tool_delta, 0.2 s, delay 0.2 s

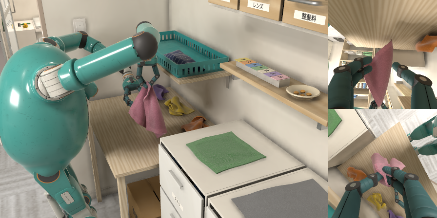R -81 551 1389, 2 100 -8, -99 3 14, 0, tips 0 -6 142, 12 8 145, -12 7 144. L -148 711 1557, 33 52 -79, 92 0 39, 45, tips 0 31 146, 12 -31 147, -12 -30 147. Base. Camera 868, -1 43 90, 100 3 0

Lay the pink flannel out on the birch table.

R500499500499499524500t500509495i500492496m500492497 L489498500500499499501t500500500i500500500m500500500 B500500500
